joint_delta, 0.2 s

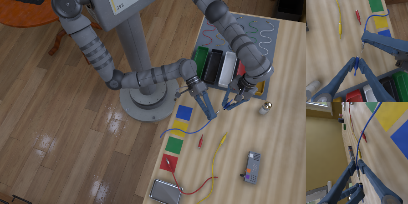R joints 37 6 -64 84 -4 -91 6, 669 -3 66, 91 -16 -37, -39 -8 -92, 8. L joints 60 8 -37 47 94 -115 160, 675 89 67, -6 -36 -93, -98 -15 12, 11. Camera 867 -335 1057, -39 15 -91, 60 79 -12

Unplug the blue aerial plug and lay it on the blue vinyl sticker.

R521534490548571505399492 L498498500460429598407489
